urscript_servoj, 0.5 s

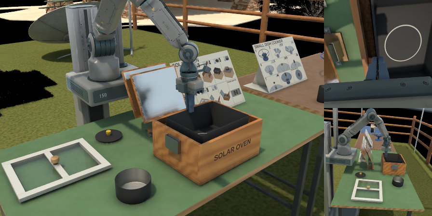R joints 9 40 33 111 -37 37 -45, 531 136 166, 6 0 -100, 100 5 6, 3. Torso joints 598. Base. Camera 1415 -607 656, -76 52 -39, 57 82 -2
servoj([0.1555, 0.6910, 0.5731, 1.9361, -0.6537, 0.6375, -0.7857])
rq_move(249)
set_torso([0.598])
set_base([0.000, 0.000, 0.0000])

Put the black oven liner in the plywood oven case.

servoj([0.1220, 0.7319, 0.5299, 1.9442, -0.7086, 0.5823, -0.7368])
rq_move(255)
set_base([0.000, 0.000, -0.0001])
